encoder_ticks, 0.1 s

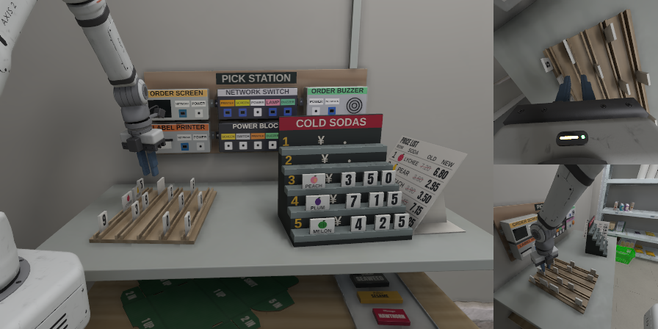R joints -2 34 106 -7 28 21, 627 2 98, 21 -5 -98, -23 -97 1, 19. Torso joints 494. Camera -226 -404 337, 96 15 -24, 15 -99 -1
2031,2433,3257,1966,2369,2284,19,494

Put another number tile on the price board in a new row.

1991,2471,3210,1980,2355,2234,19,494
